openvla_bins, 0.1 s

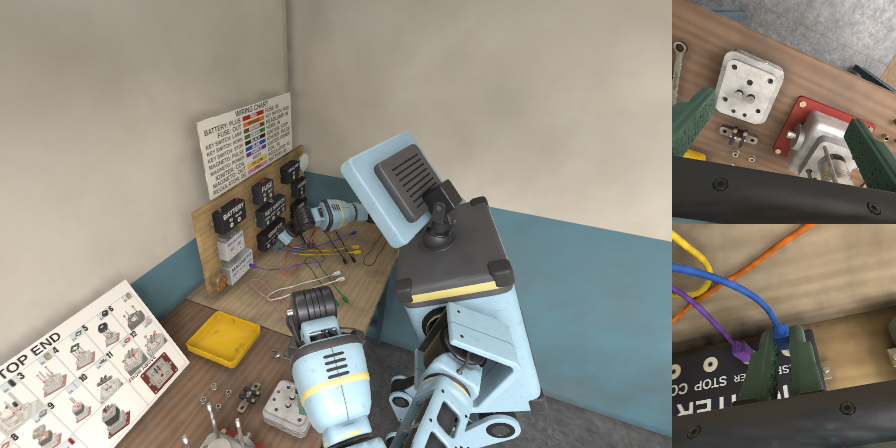R -246 92 1406, -61 54 59, -37 47 -80, 11. L -48 325 698, -4 86 52, -20 50 -84, 110. Base. Camera 870, 4 -85 -52

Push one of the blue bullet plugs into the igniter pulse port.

125 128 129 128 128 128 0 128 128 128 128 128 128 255 128 128 128
